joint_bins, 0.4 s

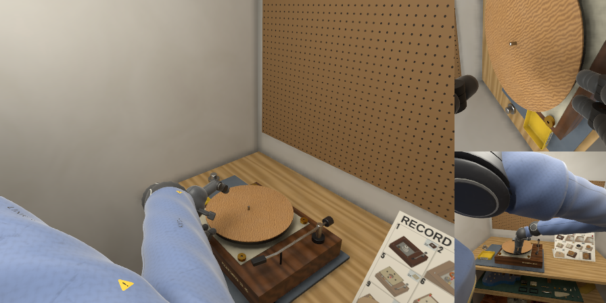R joints 44 79 -74 136 -16 -52 -79, 645 -350 213, 76 8 -65, -65 2 -76, 105, tips 0 -69 177, 15 59 178, -15 60 178. Torso joints 899. Base. Camera 122 -862 796, 67 58 -47, 63 -77 -5

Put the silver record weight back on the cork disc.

168 94 130 113 11 138 229 125 128 137 128 128 117 128 128 116 128 128 128 128 128
